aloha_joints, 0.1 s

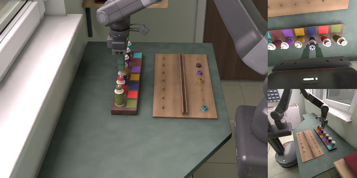R joints 19 49 73 0 58 -25, 580 -244 114, 0 0 -100, -11 99 0, 20. Torso joints 414. Camera 309 893 813, 16 -81 -57, -98 -18 -2
[0.324, 0.858, 1.279, 0.000, 1.006, -0.436, 0.18, 0.414]

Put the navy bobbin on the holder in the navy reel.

[0.324, 0.873, 1.284, 0.000, 0.985, -0.436, 0.15, 0.414]
